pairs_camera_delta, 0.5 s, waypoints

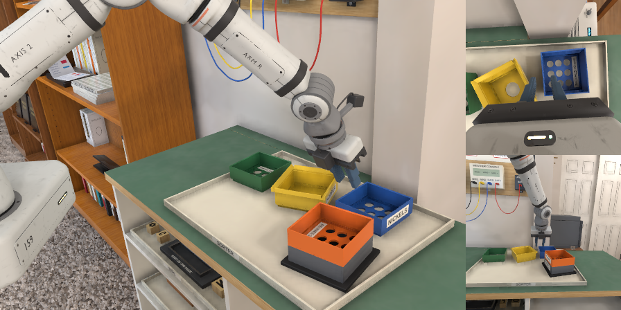R 237 49 940, 42 67 61, 63 26 -73, 30. Camera 537, -9 -91 -41

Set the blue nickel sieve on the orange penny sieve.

position x=+19 y=+38 z=+30 rotation rx=+0.1 ry=-0.6 rz=-0.5
